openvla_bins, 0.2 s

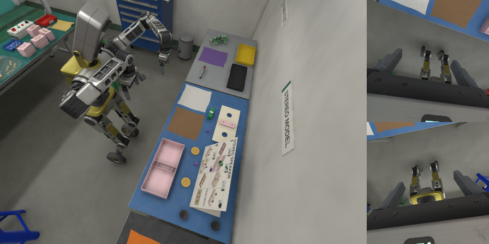R -278 -176 933, -8 53 84, -24 81 -53, 110. L -119 -361 1116, -8 53 84, -24 81 -54, 110. Base. Camera 1932, 8 -53 -84

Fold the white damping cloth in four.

128 128 128 128 128 128 255 128 128 128 128 128 128 255 171 130 150
